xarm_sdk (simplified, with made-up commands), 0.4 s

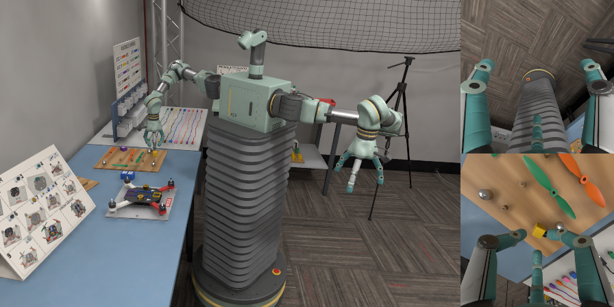R 196 -505 76, 0 0 -100, -59 -81 0, 40, tips 0 -28 146, 24 14 146, -24 14 146. L 204 578 304, 0 0 -100, 99 15 0, 142, tips 0 82 147, 71 -41 147, -71 -41 147. Base. Camera 1245 872 810, -71 -57 -41, -65 76 6
right.set_servo_cartesian([196.2, -504.6, 76.3, -179.9, 0.3, -36.0])
right.set_gripper_position(239)
right.move_thumb(0.0, -28.3, 146.3)
right.move_index(23.6, 13.6, 146.2)
right.move_middle(-24.4, 14.3, 146.3)
left.set_servo_cartesian([203.8, 578.2, 304.3, 179.9, 0.0, 98.7])
left.set_gripper_position(850)
left.move_thumb(0.0, 82.0, 146.6)
left.move_index(71.1, -41.0, 146.5)
left.move_middle(-71.1, -41.0, 146.5)
base.move(0.0, 0.0, 0.0)

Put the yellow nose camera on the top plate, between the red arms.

right.set_servo_cartesian([190.1, -510.9, 64.3, -179.9, 0.3, -33.6])
right.set_gripper_position(240)
right.move_thumb(0.0, -28.4, 146.2)
right.move_index(23.7, 13.6, 146.2)
right.move_middle(-24.5, 14.3, 146.2)
left.set_servo_cartesian([204.4, 578.2, 304.3, 179.9, 0.0, 98.7])
